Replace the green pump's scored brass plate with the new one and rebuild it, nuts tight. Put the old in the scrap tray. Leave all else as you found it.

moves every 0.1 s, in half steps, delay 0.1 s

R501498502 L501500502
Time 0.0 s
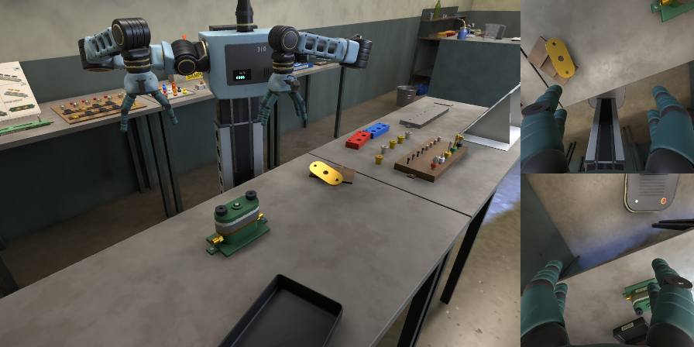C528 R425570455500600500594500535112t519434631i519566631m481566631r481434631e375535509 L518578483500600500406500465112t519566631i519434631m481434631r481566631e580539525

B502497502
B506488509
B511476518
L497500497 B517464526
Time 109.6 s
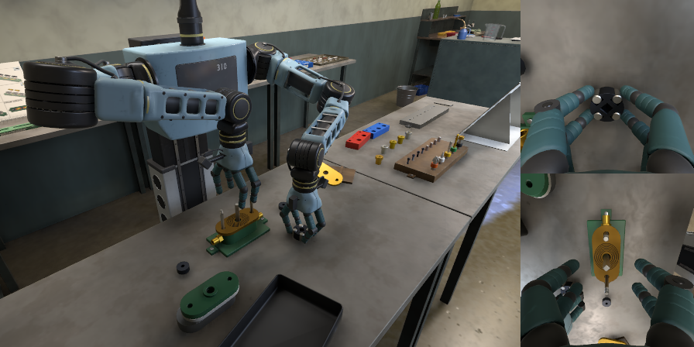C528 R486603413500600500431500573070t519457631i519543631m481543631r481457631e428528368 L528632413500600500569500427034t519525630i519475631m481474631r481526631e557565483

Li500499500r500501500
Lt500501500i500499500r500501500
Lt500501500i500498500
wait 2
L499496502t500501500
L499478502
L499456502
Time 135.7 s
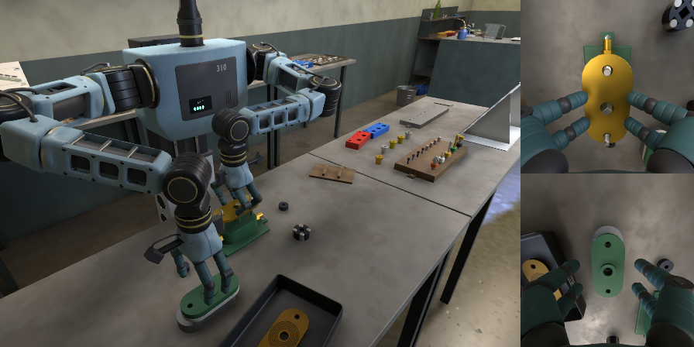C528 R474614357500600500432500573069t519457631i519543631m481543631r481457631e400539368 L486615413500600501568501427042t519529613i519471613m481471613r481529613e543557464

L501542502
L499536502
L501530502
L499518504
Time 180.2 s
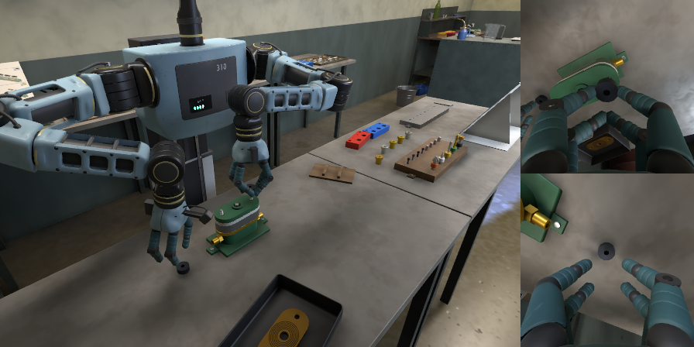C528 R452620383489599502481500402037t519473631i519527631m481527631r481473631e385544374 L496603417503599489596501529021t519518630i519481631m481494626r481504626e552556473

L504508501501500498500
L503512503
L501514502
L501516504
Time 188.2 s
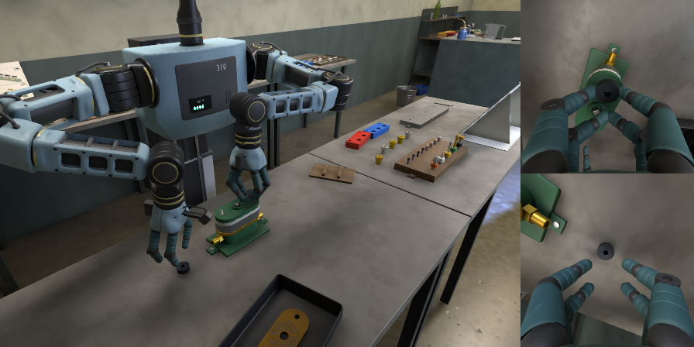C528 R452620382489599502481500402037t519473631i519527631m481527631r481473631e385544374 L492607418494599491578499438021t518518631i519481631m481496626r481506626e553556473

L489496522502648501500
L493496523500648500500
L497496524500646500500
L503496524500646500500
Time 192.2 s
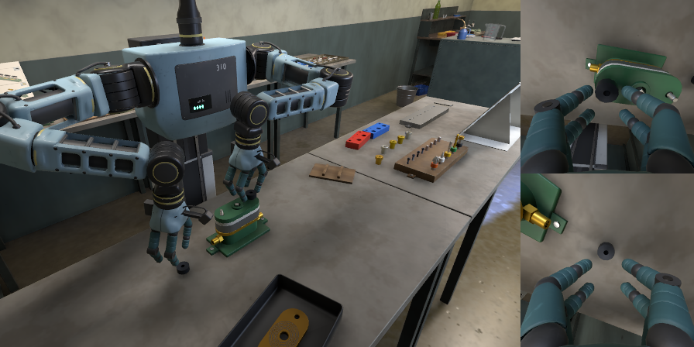C528 R452620383489599502481500402037t519473631i519527631m481527631r481473631e385544374 L491607424491599506448500415036t518526631i519474631m481475631r481525631e552553472

L497498482498356499500
L501498482500356500500
L505500483500354500500
L511500485499354502500
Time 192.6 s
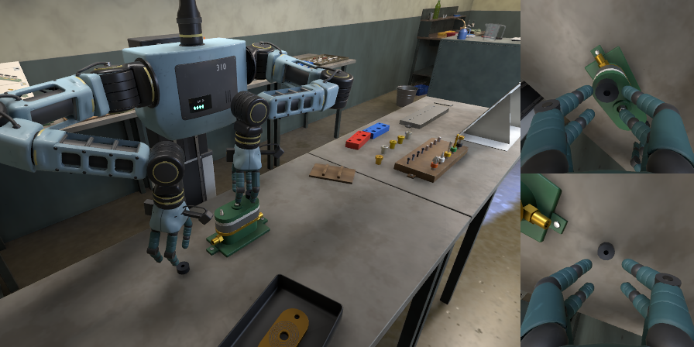C528 R452620383489599502481500402037t519473631i519527631m481527631r481473631e385544374 L490607420490599497531500405036t518526631i519474631m481475631r481525631e553555473

L514500488498354499500
L517498493498354499500
L518498495498354499500
L519498499498354499500
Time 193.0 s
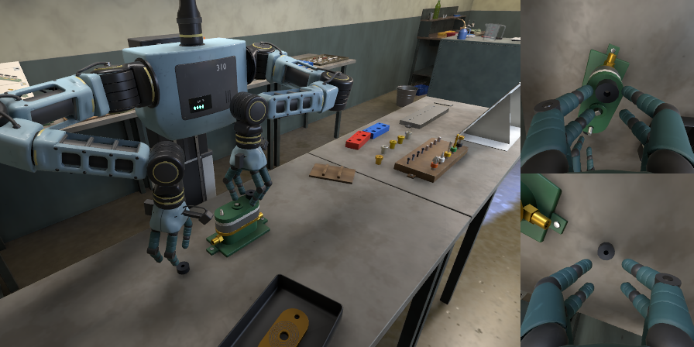C528 R452620383489599502481500402037t519473631i519527631m481527631r481473631e385544374 L493607417498599490596499473036t518526631i519474631m481475631r481525631e552556473

L520500502498362499500t500495500i500507500m500506500r500495500
L513500504500398500500t500497500i500504499m500503500r500497500
L509500505500440500500t500491498i500515496m500514496r500486496
L503498503500474500500t500496500i500505500m500505500r500496500
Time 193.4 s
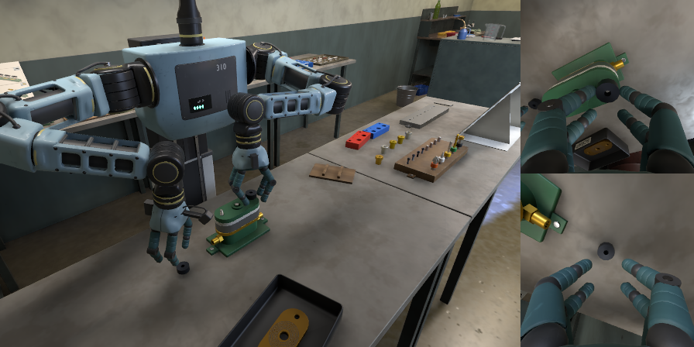C528 R452620383489599502481500402037t519473631i519527631m481527631r481473631e385544374 L496607417505599490593499537027t518522631i519479631m481479631r481521630e551558473

Lt500501501i500499501r500496501
Lm500501502r500499502
Lt500492498i500512496m500509497r500491497
Lt500483494i500526489m500522490r500478490
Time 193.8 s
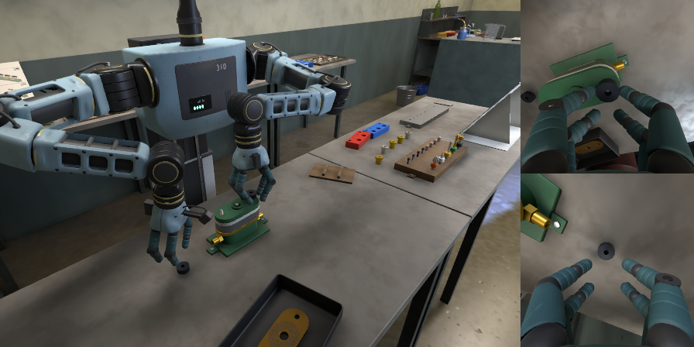C528 R452620383489599502481500402037t519473631i519527631m481527631r481473631e385544374 L496607417505599490591499541027t518522631i519479631m481485631r481515631e551558473

L499500504500508500500t500477489i500535481m500530482r500470482
L493500502500548500500t500478490m500523486r500477486
L487498502500594500500t500477490i500535481m500520488r500480488
L480498502500630500500
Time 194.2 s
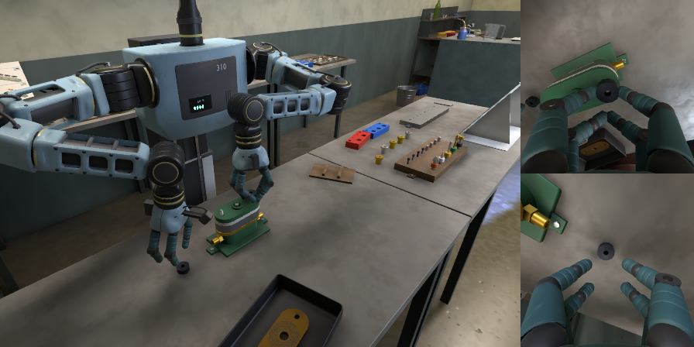C528 R452620382489599502481500402037t519473631i519527631m481527631r481473631e385544374 L495607417503599490598499519022t518519630i519481631m481495626r481505626e552558473

L479498506500644500500
L480498511500646500500
L483498516500646500500
L486498519500646500500
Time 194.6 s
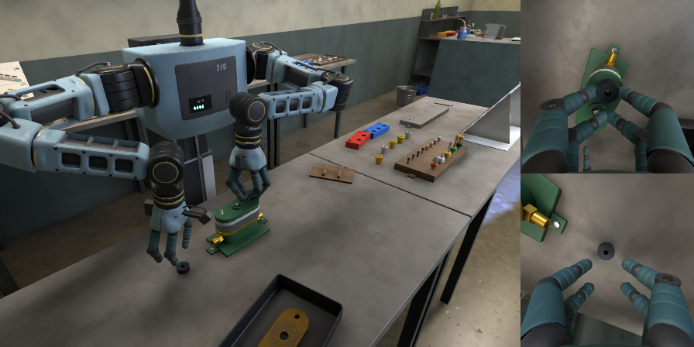C528 R452620383489599502481500402037t519473631i519527631m481527631r481473631e385544374 L492607418494599491578499438022t518519630i519481631m481495626r481505627e553556473

L489498522502648501500
L493498523502648501500
L497498524500648500500
L503498524500646500500
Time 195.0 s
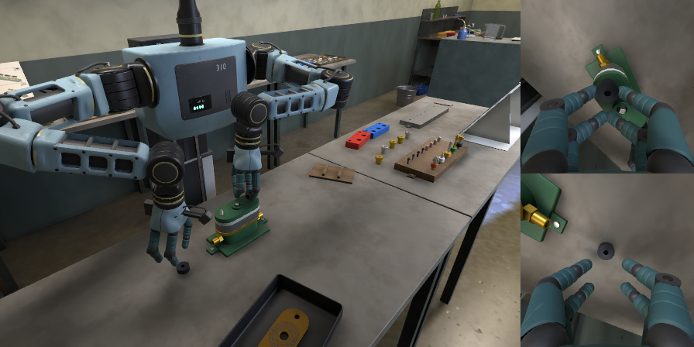C528 R452620382489599502481500402037t519473631i519527631m481527631r481473631e385544374 L490607421489599499513500401022t518519630i519481631m481495626r481505627e553554473

L506498523500646500500
L511498520500646500500
L514498517500648500500
L519498514500648500500
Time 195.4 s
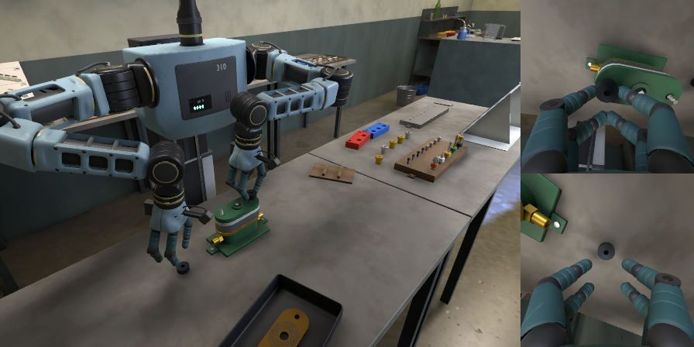C528 R452620383489599502481500402037t519473631i519527631m481527631r481473631e385544374 L492607425493599508425500434022t518519630i519481631m481495626r481505627e552552472

L520498510500648500500
L522498504500646500500
L521498500500646500500
L520498496500646500500
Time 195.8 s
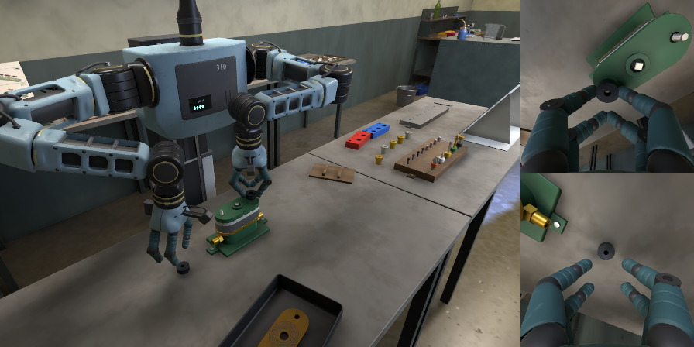C528 R452620383489599502481500402037t519473631i519527631m481527631r481473631e385544374 L495607426502599511401500515022t518519630i519481631m481495626r481505627e552550471

L517498493500648500500
L514498488500648500500
L511498485500648500500
L507498483500646500500
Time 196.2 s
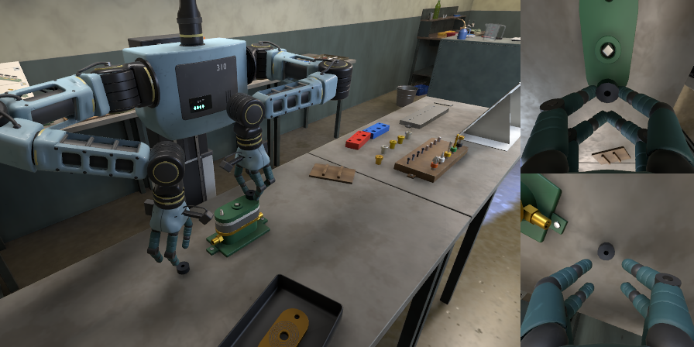C528 R452620383489599502481500402037t519473631i519527631m481527631r481473631e385544374 L499607424510599506449500586022t518519630i519481631m481495626r481505627e551547470

L503498482500646500500
L499498481500646500500
L495498482500640500500t500483494i500528487m500516491r500484491
L493498488500606500500t500494498i500510497m500505497r500495497
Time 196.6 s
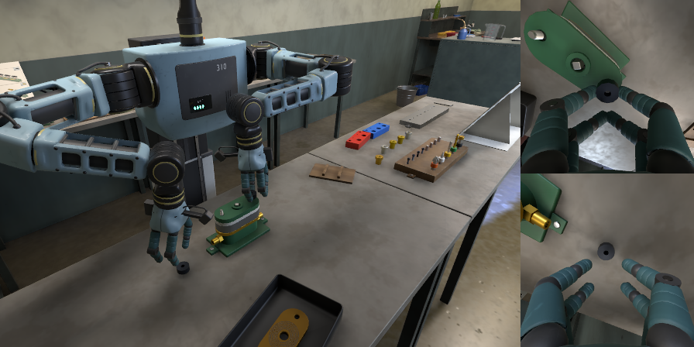C528 R452620383489599502481500402037t519473631i519527631m481527631r481473631e385544374 L499607420511599497532500595022t518519630i519481631m481495626r481505627e552544470

L495498494500566500500t500501500i500499500m500499500r500501500
L498498499500522500500t500503500i500497500m500497500r500503500
L501498504500490500500t500504500i500495500m500495500r500505500
L503498511500442500500t500506500i500494499m500487502r500513502
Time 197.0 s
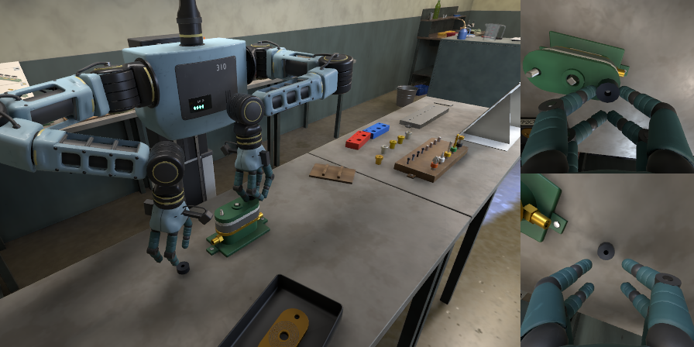C528 R452620383489599502481500402037t519473631i519527631m481527631r481473631e385544374 L498607419510599494555500584028t518523630i519478631m481492627r481508627e552544471

L505498518500398500500t500506500i500496500m500485503r500515503
L504500522500368500500t500501500m500487503r500513503
L501500523498358499500m500491502r500509502
L497500524498356499500t500498501m500495502
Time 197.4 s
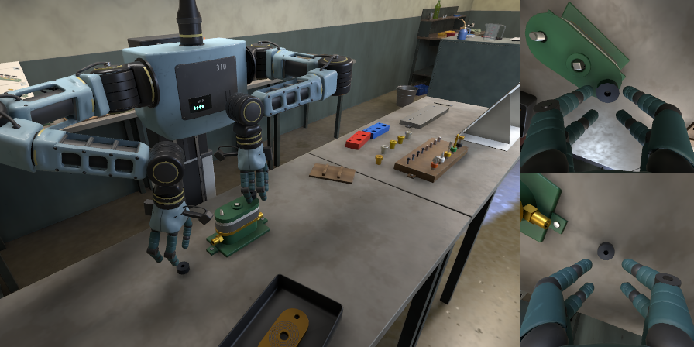C528 R452620383489599502481500402037t519473631i519527631m481527631r481473631e385544374 L499607422511599501490500600036t518526630i519474631m481478630r481522630e551545470

L491498522498354499500r500503501
L488498519500354500500
L485498516500354500500
L483500514500354500500
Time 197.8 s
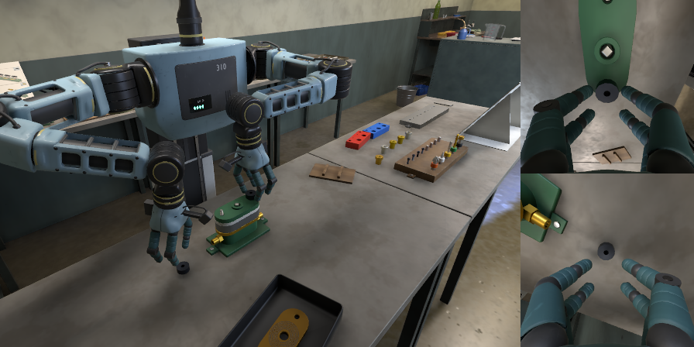C528 R452620383489599502481500402037t519473631i519527631m481527631r481473631e385544374 L497607425507599509418500557035t518525631i519474631m481475631r481525631e551548470

L481500509498354499500
L480500504498354499500
L479500500500356500500
L480500496500356500500e504522507
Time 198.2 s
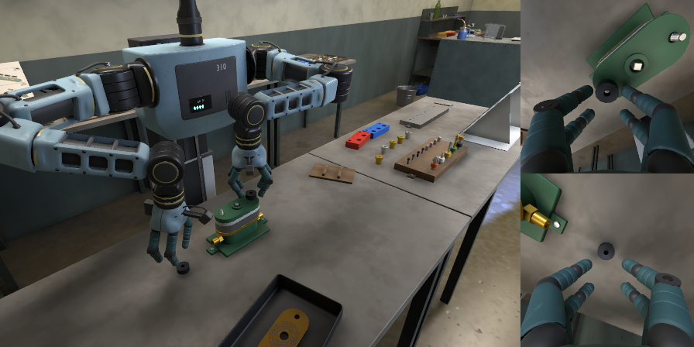C528 R452620383489599502481500402037t519473631i519527631m481527631r481473631e385544374 L494607426499599511401501484035t518525631i519474631m481475631r481525631e552550471

L483500493498356499500
L485500489498354499500
L490498486498354499500
L493498483499354502500
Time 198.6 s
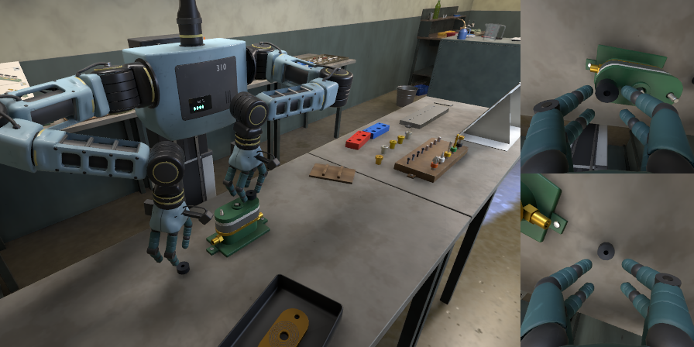C528 R452620383489599502481500402037t519473631i519527631m481527631r481473631e385544374 L491607423491599505457501410035t518525631i519474631m481475631r481525631e552553472

L497498482498354501500
L501500482498354501500
L505500483500356500500
L511500485500356500500
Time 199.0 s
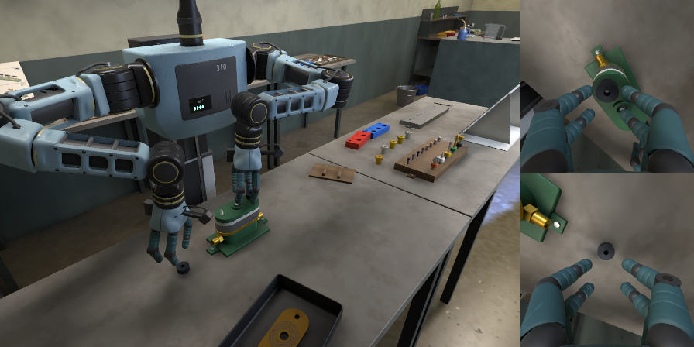C528 R452620383489599502481500402037t519473631i519527631m481527631r481473631e385544374 L491607420490599495541500409035t518525631i519474631m481475631r481525631e553555473

L514498488500356500500
L517498493498354499500
L518498495498354499500
L519500499498354499500
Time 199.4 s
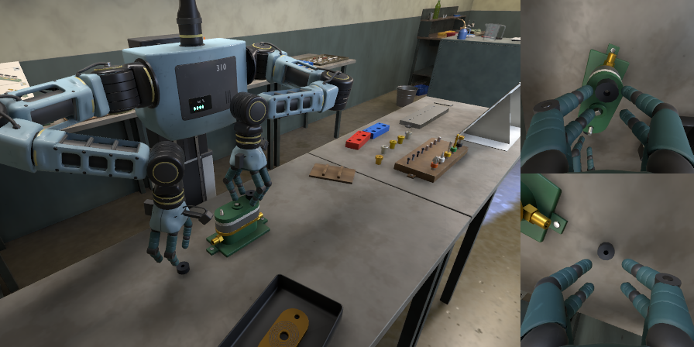C528 R452620383489599502481500402037t519473631i519527631m481527631r481473631e385544374 L494607417498599490596499472035t518525631i519474631m481475631r481525631e553556473

L518500501498362499500t500494500i500506500m500505500r500495500
L513500504498396501500i500511500r500490500
L509498505499438502500t500494500i500510500m500505500
L505498506500474500500t500499500i500505500m500505500r500495500
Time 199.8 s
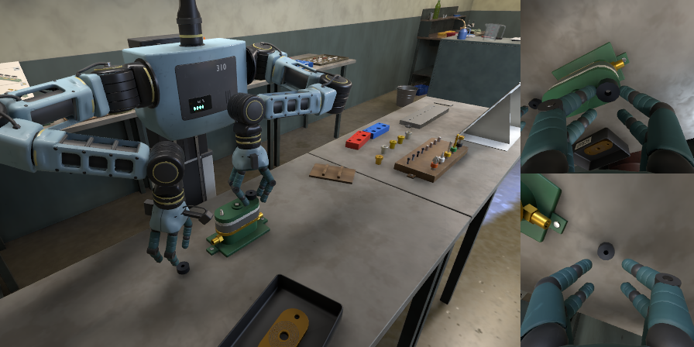C528 R452620382489599502481500402037t519473631i519527631m481527631r481473631e385544374 L496607417504599490593500538026t518522632i519480632m481479631r481518631e552558473

Li500499499m500505500r500497500
Lt500494498i500508497m500506498r500495498
L501500502500500500500t500485495i500522492m500517493r500482493
Lt500477490i500534484m500527485r500472485
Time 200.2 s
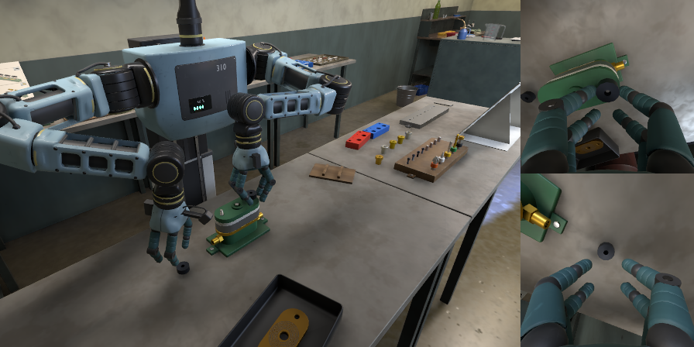C528 R452620383489599502481500402037t519473631i519527631m481527631r481473631e385544374 L496607417505599490591499541024t518520631i519480631m481486630r481512629e552558473

L499498504500508500500t501476489i500537480m500528484r500472483
L491498501500548500500t501476489i500537480m500521488r500480487
L485498500500596500500m500520488
L480498502500630500500
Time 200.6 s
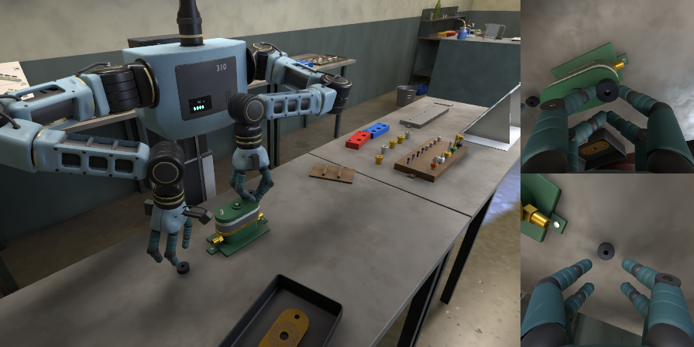C528 R452620382489599502481500402037t519473631i519527631m481527631r481473631e385544374 L495607417502599489598499518022t519519631i519481631m481494626r481504626e552557473

L479498508500642500500t499476489
L479498513500646500500
L481498515500646500500
L484498518500648500500
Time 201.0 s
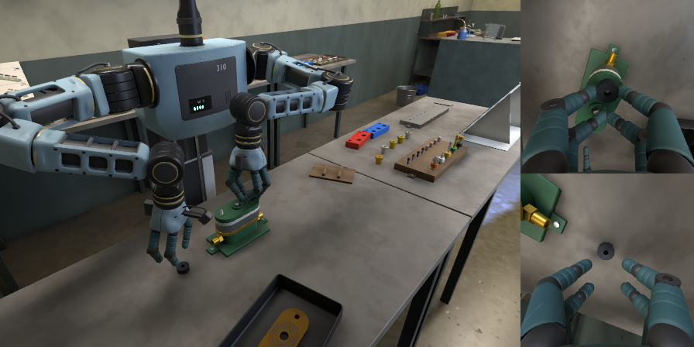C528 R452620382489599502481500402037t519473631i519527631m481527631r481473631e385544374 L492607418494599491578500438022t518519631i519481631m481494626r481504626e553556473

L487498521500646500500
L493498523500648500500
L497498524500646500500
L501498523501648498500
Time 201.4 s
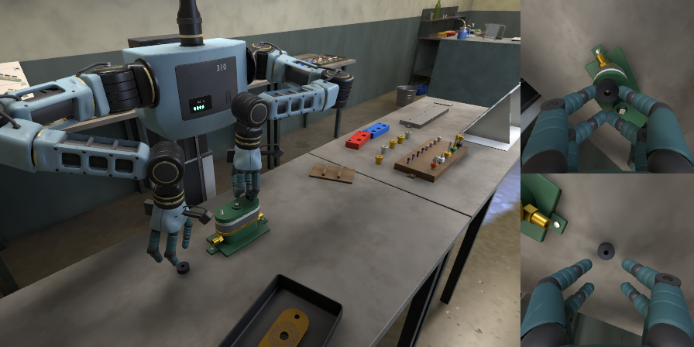C528 R452620383489599502481500402037t519473631i519527631m481527631r481473631e385544374 L490607422489599500502500400022t518519631i519481631m481494626r481504626e553554473

L506498523500646500500
L511498520500648500500
L514498517500646500500
L517498513500648500500
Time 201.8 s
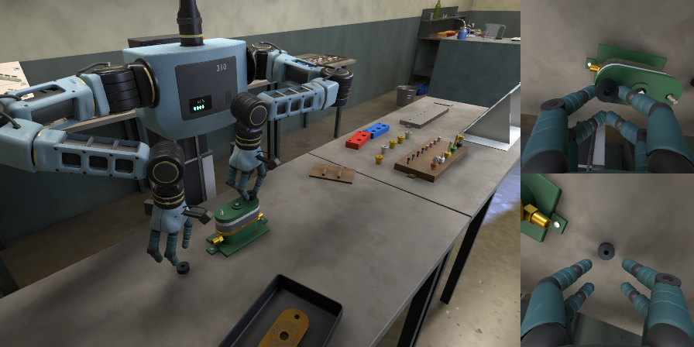C528 R452620383489599502481500402037t519473631i519527631m481527631r481473631e385544374 L492607425493599508425500434022t518519631i519481631m481494626r481504626e552552472

L520498510500646500500
L521498506500648500500
L521498500500646500500
L520498496500648500500
